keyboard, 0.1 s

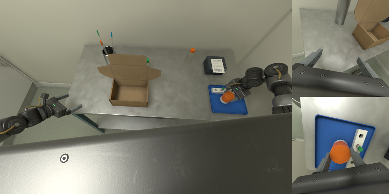R 520 757 362, 0 100 0, -34 0 94, 57. L -421 718 310, 50 58 65, 81 -5 -58, 110. Base. Camera 819, 0 91 42, 100 0 0

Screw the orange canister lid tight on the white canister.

R> e1 x9
